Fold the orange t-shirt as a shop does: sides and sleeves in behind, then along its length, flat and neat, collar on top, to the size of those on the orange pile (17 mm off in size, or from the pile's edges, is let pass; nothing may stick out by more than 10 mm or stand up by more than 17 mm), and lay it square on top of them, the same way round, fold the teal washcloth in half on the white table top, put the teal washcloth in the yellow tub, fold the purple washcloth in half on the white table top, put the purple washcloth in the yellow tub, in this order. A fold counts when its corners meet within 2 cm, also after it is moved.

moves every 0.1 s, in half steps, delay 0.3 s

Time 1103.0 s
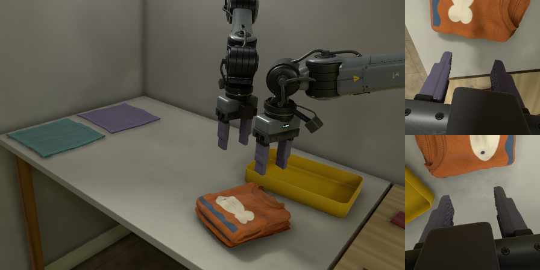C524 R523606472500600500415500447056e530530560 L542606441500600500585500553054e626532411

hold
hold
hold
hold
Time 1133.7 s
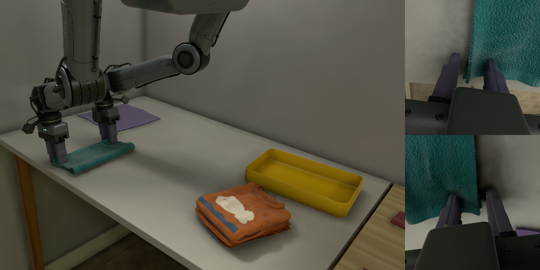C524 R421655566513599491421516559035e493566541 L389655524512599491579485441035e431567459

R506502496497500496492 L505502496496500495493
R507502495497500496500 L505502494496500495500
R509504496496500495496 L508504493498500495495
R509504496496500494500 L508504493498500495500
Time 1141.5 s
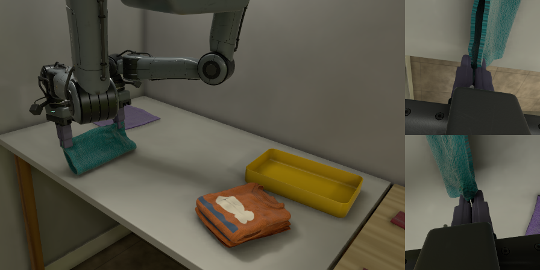C524 R433634557508600494421510561006e515571531 L400634515508600494578490438007e443571440

R531476478504502505500 L529476479504502505500
R530480477504502505500 L526478480504502505500
R526484480503502504500 L523484482503502504500
R522488484501502503500 L518488487
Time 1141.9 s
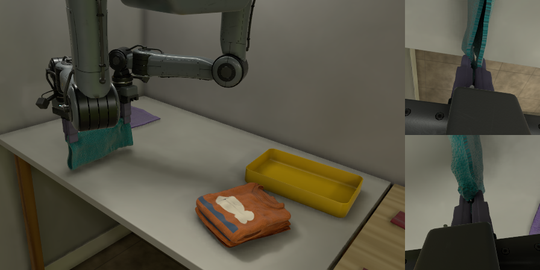C524 R439628553504600497422505562006e523571529 L406629511504600497578495437007e445571433

R513492491 L513492491502500501500
R507496495502500501500 L508496493
R504498497
hold
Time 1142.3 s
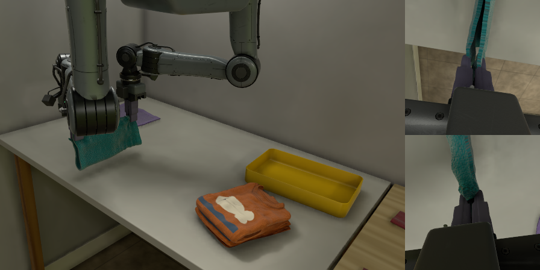C524 R445624548501600499423501563006e533570528 L411625507501600499577499436007e447570424

hold
hold
hold
R500498500 L500498500
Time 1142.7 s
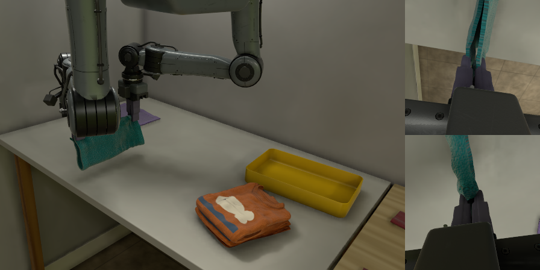C524 R446624548501600500423501563006e534570529 L412624506501600499577499436007e447570423

R500488500e502486501 L500488500e495486497
R500472500e502468501 L500472500e495470497
R500458500e502458501 L499458502e496458498
R500450500e502458501 L500450500e498458499
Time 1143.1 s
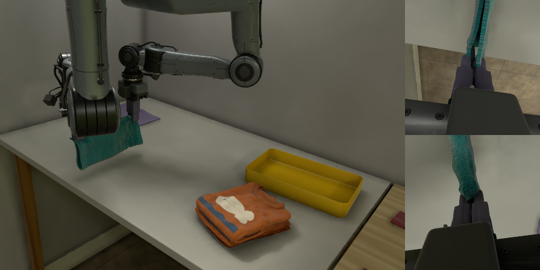C524 R446624548501600500423501563006e534570529 L412624506501600499577499436007e447570423

R500448500e500460500 L500448500e499458497
R500456500e500460500 L500456500e501460498
R499464502e500460500 L500464500e501460498
R500474500e502460501 L500474500e501460498
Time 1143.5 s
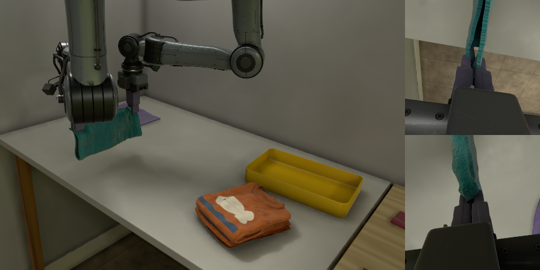C524 R446615548501600500423501563006e534562529 L412615507500600500577499436007e446562423

R500488500e502476501 Le501476498
hold
hold
hold
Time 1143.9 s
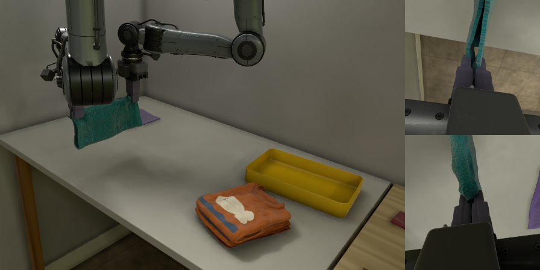C524 R446607548501600500423501563006e534553529 L412607507500600499577499436007e446553423

hold
hold
hold
B499499496
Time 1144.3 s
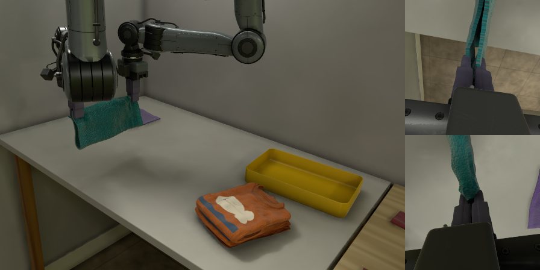C524 R446607548501600500423501563006e534552529 L412607507501600499577499436007e446552423

B497498489
B495496481
B494494474
B492493468
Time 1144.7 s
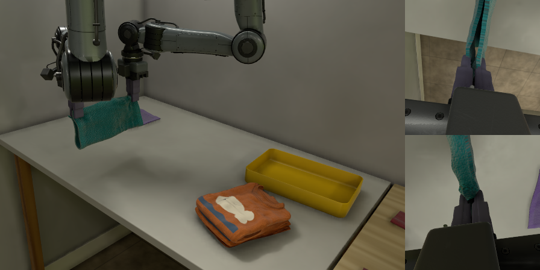C524 R446606548501600500423501564006e535552529 L412607507500600499577499436007e446552423

B491492462
B489491455
B488490450
B486489444
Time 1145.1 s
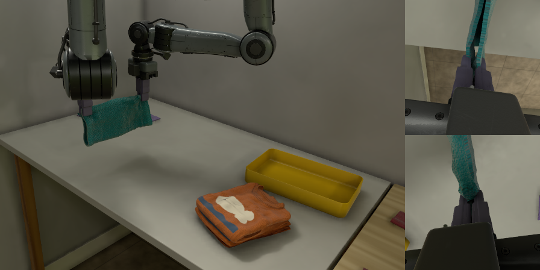C524 R455606551501600500428501569006e542552525 L418607513500600499572499430007e446552427

B485488439
B484487435
B483486431
B482485427
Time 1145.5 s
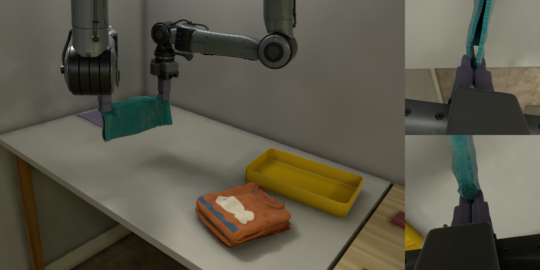C524 R473606555500600500439501579006e555552516 L431607523500600499560499420007e445552434

B481485424
B480485422
B480484420
B480484419
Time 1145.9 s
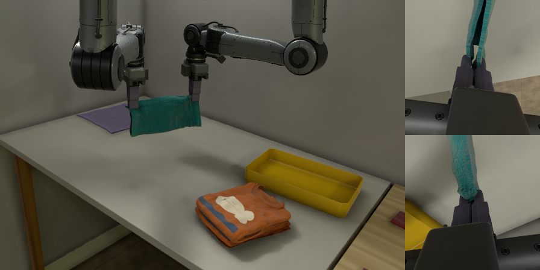C524 R500606556500600499458501591006e571552501 L451607534500600499542499409007e446552444

B480484418
B479484417
B479484418
B480484419
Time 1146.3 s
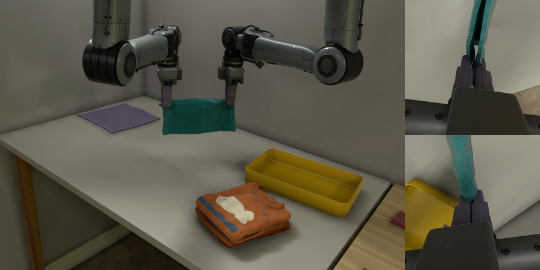C524 R530606550500600499481501598006e586552479 L477607540500600499518499402007e450552454

B481485421
R500500500500500500490 B481485423
B481485426
B482486430
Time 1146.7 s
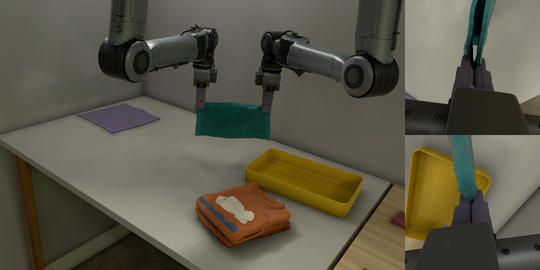C524 R561606534500600499509501600006e595552447 L508607540500600499490499401006e459552466

B484487434
B485488437
R499500502 B486489442
B487489448
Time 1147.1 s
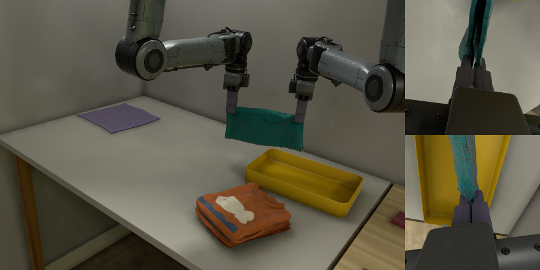C524 R582606516500600499531501595004e596552424 L532607533499600499468499405006e467552472

B489490454
B490492460
R499500502500502500500 B492493466
B494494472
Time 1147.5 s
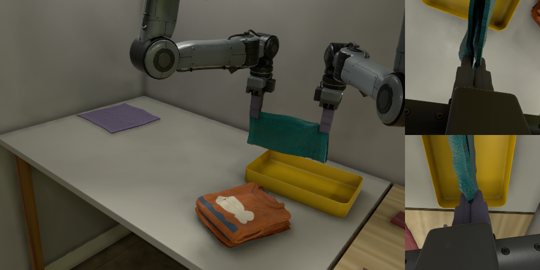C524 R594606501500600500546501589004e593552411 L546607526499600499454499411006e472552475

B495496479
B496497486
B498498493
hold
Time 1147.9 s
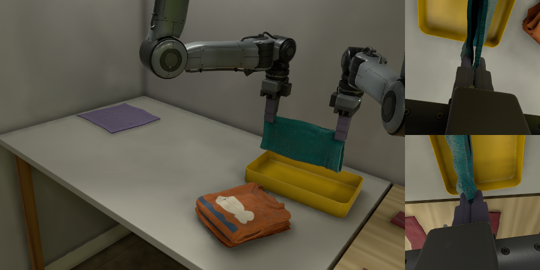C524 R601607489500600500556501583004e590552398 L557607518499600499444499417006e477552477

hold
R500500500
hold
hold
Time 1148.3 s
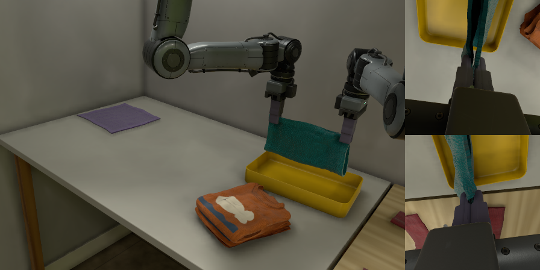C524 R602607486500600500558501582004e590552397 L559607517499600499442499419006e478552477

hold
hold
R501502498 L501502498
R499504497 L499504497501500498500
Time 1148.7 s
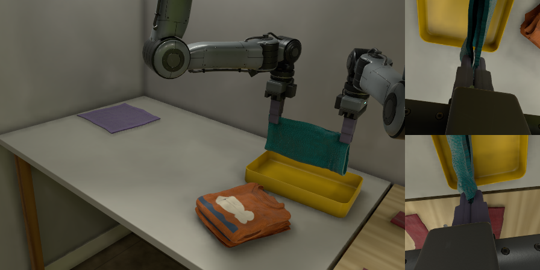C524 R602607486500600500558501582004e590552397 L559607517499600499442499418006e478552477

R498510495 L498508495
R498514490 L497514492
R499518488501500498500 L499520488
R499524488 L500524487
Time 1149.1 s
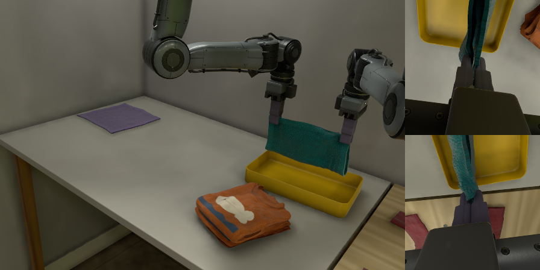C524 R602607486500600500558501582004e590552397 L559607517500600500442500418006e478552477

R499530488 L498530486
R499534488 L497534487
R498538490 L497538489
R499540493 L498540495
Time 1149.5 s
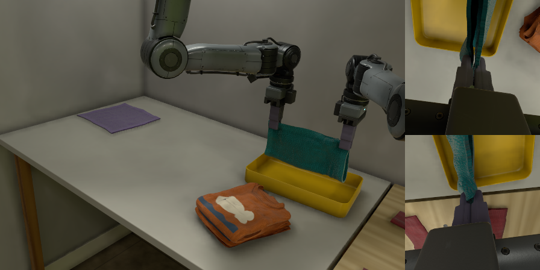C524 R602612483500600500558500582004e590552394 L558612514500600500442500418006e476552476

R497542496 L499542497
R498542499 L499542497
R500538500 L498538499
R502536501499502502500 L501534503499500502500
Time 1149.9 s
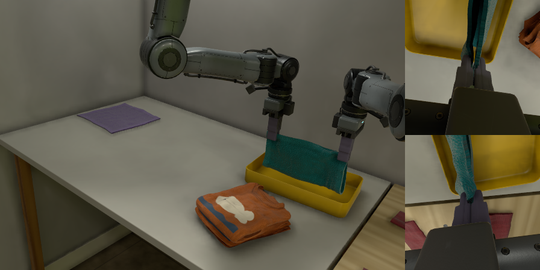C524 R601619482500600500557500582004e590551393 L558620512500600500442500418006e476552475

R506532510495502506500 L508532511494500504500
R513528518489500508500 L513528518489500508500
R517526524487500507500 L517526524488500510500
R519528525487500509500 L517528524487500509500
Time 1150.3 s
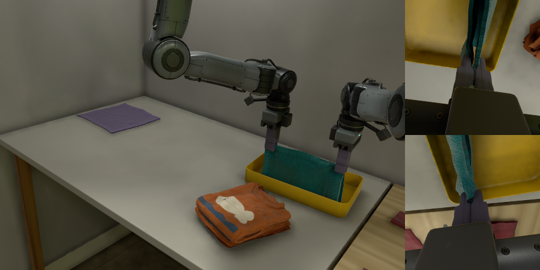C524 R601630481499600499558502581004e589552397 L558630512499600499442498418006e481552474

R517528524488500510500 L518528523487500509500
R515528523489500508500 L517528524489500508500
R515530523487500507500 L517530524489500508500
R515530523489500508500 L516530522489500508500
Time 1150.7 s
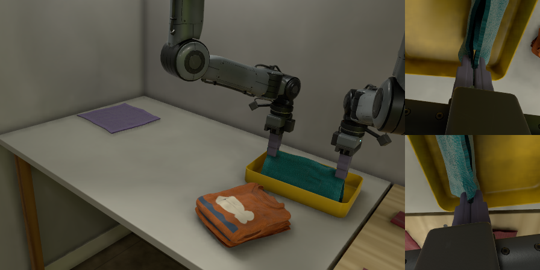C524 R605636487492599489557513581004e589553411 L561636517492599489443487419006e494553478

R516530522490500506500 L516528522490500506500
R513530518490500506500 L512530520493500505500
R510526516493500505500 L510526516493500505500
R509522513495502504500 L509522513494500504500
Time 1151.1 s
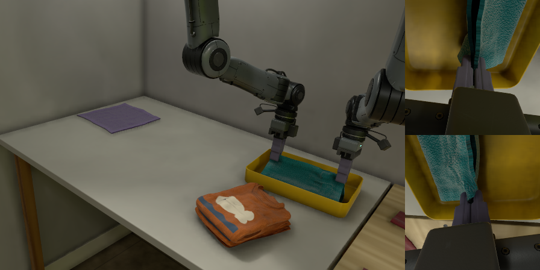C524 R608642491487598482556522580004e591553421 L565642522487597482444477421006e504553484

R509518509496502503500 L508518511496500503500
R505514507496500503500 L505516507
R504510506 L504510505499500502500
R501506503 L501506503
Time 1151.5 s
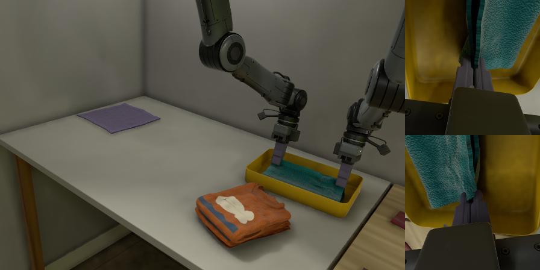C524 R611648495483596477556529578004e596551432 L567648526483596476445471422006e513550492

hold
hold
R500500500
hold
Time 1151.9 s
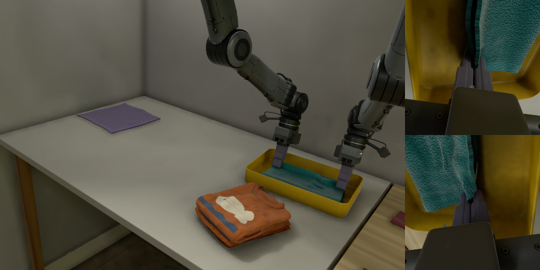C524 R612650496482595475555530578004e598549437 L568650527482595475445469422006e517549495

R500500500500500500510 L500500500500500500504
R500502500500500500505 L500502500
R502504501500500500515 L502504501500500500514
R503502504 L504502505
R504500506501500498527 L505500507504500497512
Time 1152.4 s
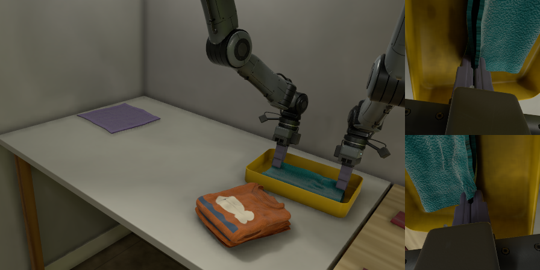C524 R612650496482595476555530578004e598549437 L568650527482595475445469422006e517549495

R506498510505500496500 L505498507505500496500
R506498510507500495512 L503498508506500496500
R509498509510500494500 L508496511510500494500
R508494511511500492500 L508494511511500492500
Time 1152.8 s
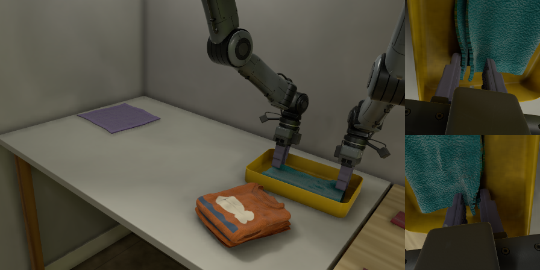C524 R612651498483596477556529578029e598549438 L569651528483596477445471422032e517548496

R505490507511500492500 L507490508511500492500
R505482507511500492500 L505484507511500492503
R503474504511500492500 L503474504511500492500
R498464499511500492500 L498464499511500492504
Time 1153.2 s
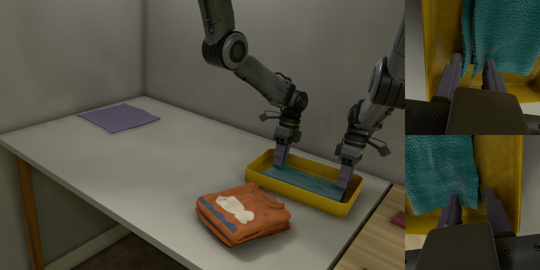C524 R614649500489598484557520580034e598550434 L570649530488598483443479420032e514550494

R494454490511500492500 L493452492511500492500
R489444486510500494500 L489444486511500492500
R484436478510500494500 L485438477510500494500
R481432472507500495500 L481434472507500495500
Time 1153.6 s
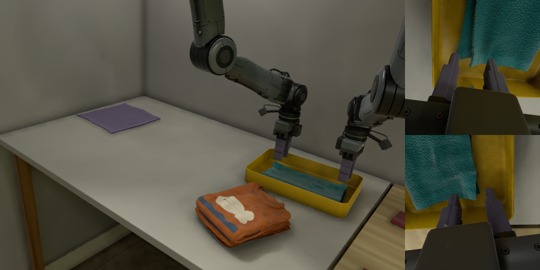C524 R614641500495600493558508581034e595553422 L570641530495600493442491419036e503553487

R477438466505500496500 L477438466505500496500
R475446465504500497500 L475446465504500497500
R479458467 L478458469
R484472474 L481470475
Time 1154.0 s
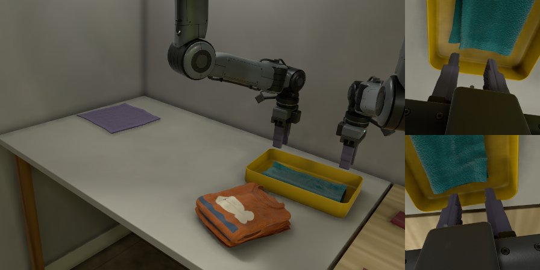C524 R610628495499600499558502581034e592553411 L567628525499600499442499418036e493553482

R491486487 L491484487
hold
hold
hold
